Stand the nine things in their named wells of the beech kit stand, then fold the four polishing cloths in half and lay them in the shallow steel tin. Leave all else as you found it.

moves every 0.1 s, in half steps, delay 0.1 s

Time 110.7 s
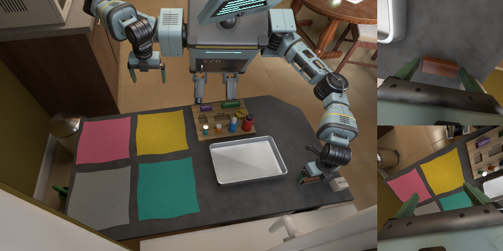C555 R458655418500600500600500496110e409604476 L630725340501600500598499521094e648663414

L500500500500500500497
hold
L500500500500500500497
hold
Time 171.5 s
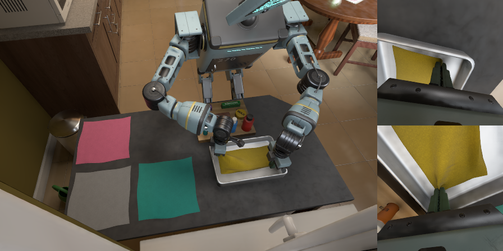C555 R534728371499600498488498401002e465666406 L593727356501600500516500401002e632664421

hold
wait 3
R500500502
R500496502502500500513 L500502500500500500521
R500496500
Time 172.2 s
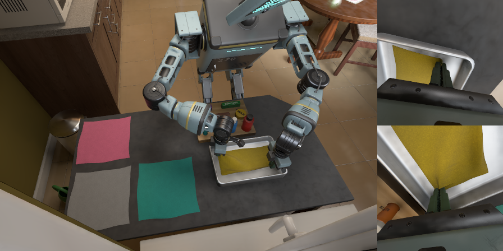C555 R534728371498600499488498401004e465666406 L593727356501600500516500401002e632664421

L500500500
hold
hold
R500494500 L502494493
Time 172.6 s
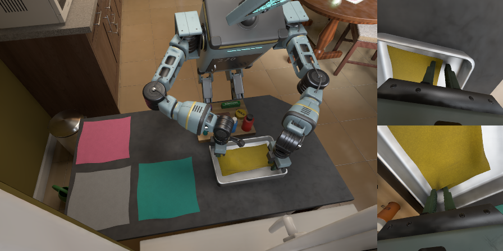C555 R534728371498600499488499401017e465665406 L593727356501600500516500401023e632664421

R501488498 L503488487
R501484496 L501484481
R500480494 L501482481
R500472492 L503474487
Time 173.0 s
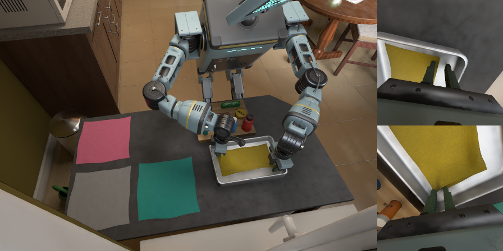C555 R534725371498600499488499401017e465664406 L594725353501600501516501401023e629663421

R502466491 L501464496
R502460491 L500458500
R502458491 L500460500
R501472496 L500474500
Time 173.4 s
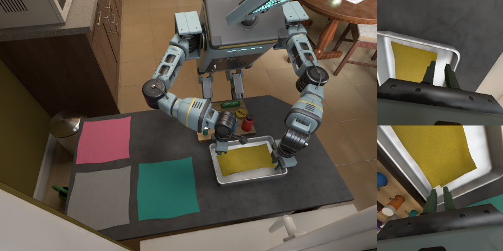C555 R534717369498600499488499401017e466661405 L594717352501600500516500401023e629659420

hold
hold
hold
R508496490500494500503 L501496506498500500503e514492498
R517492479500488500513 L505492513498500500511
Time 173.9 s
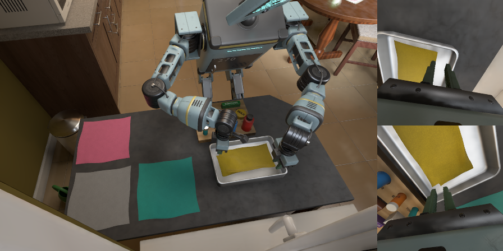C555 R534715369498600499488499401017e466660405 L594715352501600501516500401023e629657420

R527488466498480500500 L514484521
R535484458500476500511 L514482531500500500509
R538480453500474500500 L515478535
R538482455500474498511 L515480533502498500508
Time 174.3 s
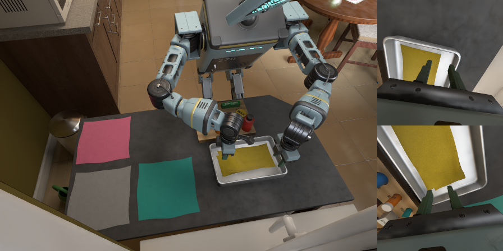C555 R539712362498600499501499400041e473658402 L596712356501600499516499401043e638656421

R530486464500478498500 L511484526
R520490474498484500500 L506490517
R509494487 L504494509500500500500
hold
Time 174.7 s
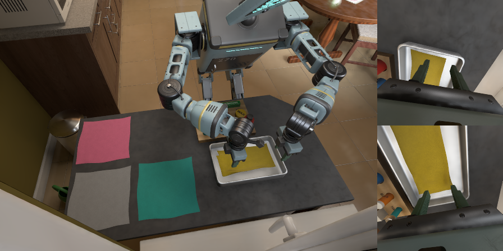C555 R546709354499600499517499402052e483656399 L599708362501600500517499401051e645655423

hold
hold
hold
hold
B500498500
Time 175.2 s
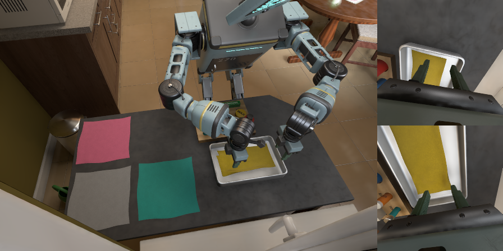C555 R546709354498600498518499402052e483656399 L599708362501600500517499401051e646654423

B500495500
B501492500
B501488499
B501485499
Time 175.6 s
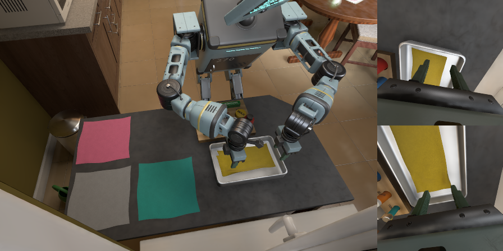C555 R544709353498600498518499402052e482656399 L597708362501600499517499401051e644654423

B501482499
R500500500 B502479500
B502476499
B502473499
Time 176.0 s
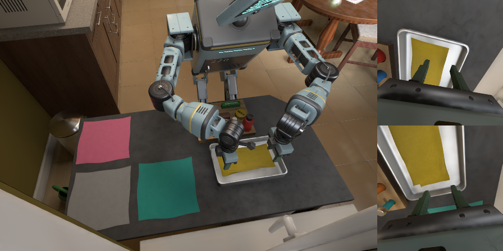C555 R535709351498600498518499402052e474656397 L588708360501600500516499401051e637654421

B502471499
B502469499
B502467499
B502465499
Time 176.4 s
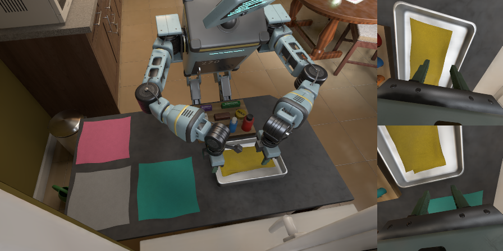C555 R522709348498600498517499402052e462656394 L575708356501600500516499401051e624654417

B503464499
B503462498
B503461498
B503461499
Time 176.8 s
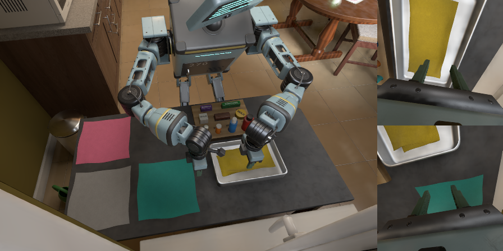C555 R506709344498600498517499401052e446656391 L559708352501600500516499401051e609654413

B503461499
L500500500 B502461498
B502461498
B503462499
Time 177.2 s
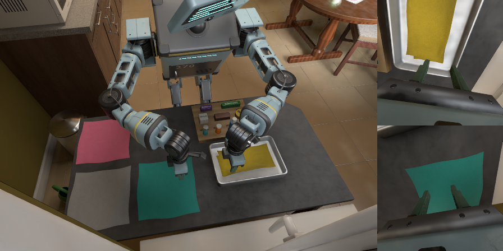C555 R489709340498600498516499401052e429656387 L541708348501600500515499401051e591654409

B503463499
B503464499
B502465499
B502467499
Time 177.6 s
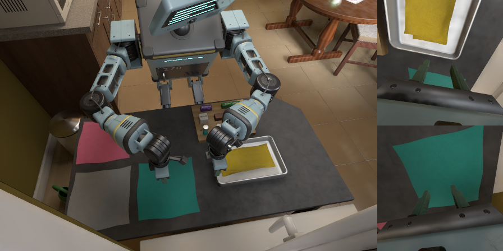C555 R472709337498600498516499401052e412656384 L525708344501600500515499401051e575654405

B502469498
B502471499
B502474499
B502477499
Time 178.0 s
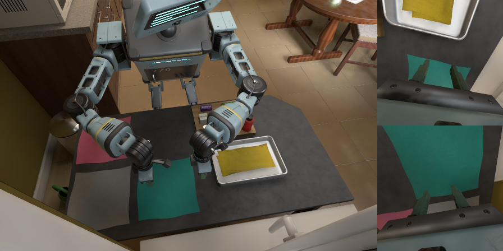C555 R459709334498600498516499401052e399656381 L512708341501600500514499401051e561654402

B502479499
B501482500
B501485500
B501489499
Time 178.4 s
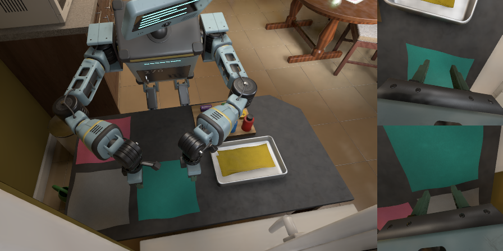C555 R450709332498600498516499401052e389656379 L503708339501600500514499401051e552654399

B501492499
hold
hold
hold
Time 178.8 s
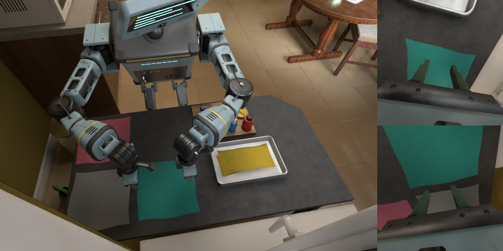C555 R447709331498600498515499401052e386656379 L500708339501600500514499401051e548654398

hold
hold
R500508500 L500508500
R504520499 L502520500
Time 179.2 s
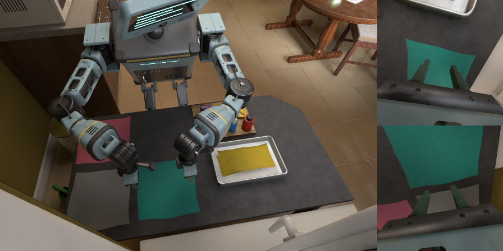C555 R447709331498600498515499401052e386656379 L500708339501600499514499401051e549654398

R505534497 L503534497
R505542497 L503542497500498500500
R505546497502498500500 L503546497
R505546497 L504546499
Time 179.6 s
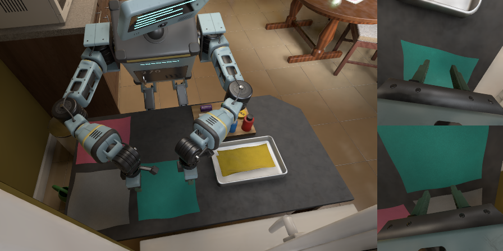C555 R448716331498600499516499401052e387659379 L501716338501600500515499401051e548658399

R504548499 L502546500500500502500
R502544500 L502544500
R500536500 L500536498
R500524500 L500524500
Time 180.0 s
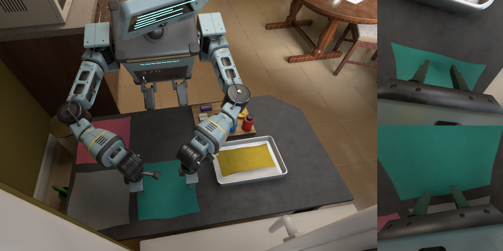C555 R449726330499600500516500401052e389664379 L501725338501600500515500401051e548663399

R500512500 L500512500
hold
hold
hold
R500504500 L498504500
